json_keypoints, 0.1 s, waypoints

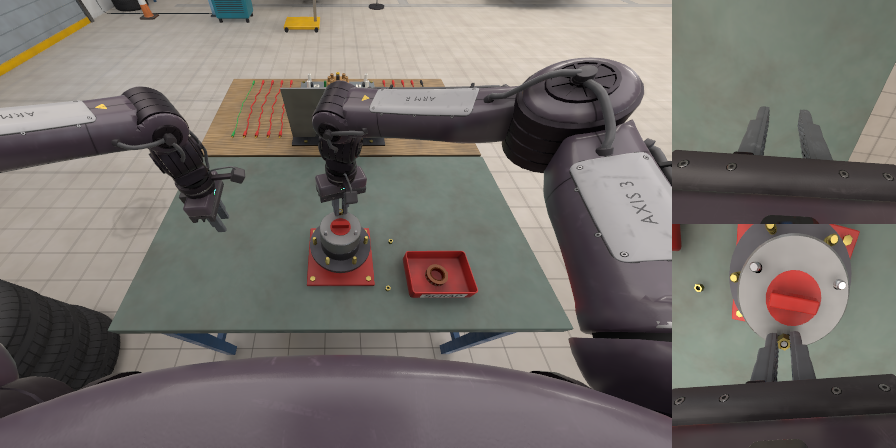R 522 -11 183, 0 -1 -100, -29 96 0, 12. L 478 288 193, 0 0 -100, -100 -9 0, 30. Base. Head 0 55. Camera 128 1 686, 57 0 -82, 0 -100 0
{"right": {"points": [522.9, -10.6, 303.2, 527.0, -26.6, 183.3, 517.6, 4.0, 183.2]}, "left": {"points": [478.4, 287.9, 312.9, 453.4, 285.6, 192.9, 503.5, 290.1, 192.9]}, "base": [0.0, 0.0, 0.000], "head": [-0.001, 0.961]}

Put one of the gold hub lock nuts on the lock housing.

{"right": {"points": [522.9, -9.3, 302.2, 528.1, -28.6, 182.3, 516.2, 8.5, 182.2]}, "left": {"points": [478.1, 288.2, 313.0, 453.5, 285.6, 192.9, 503.5, 289.8, 193.1]}, "base": [0.1, -0.1, 0.000], "head": [0.001, 0.962]}
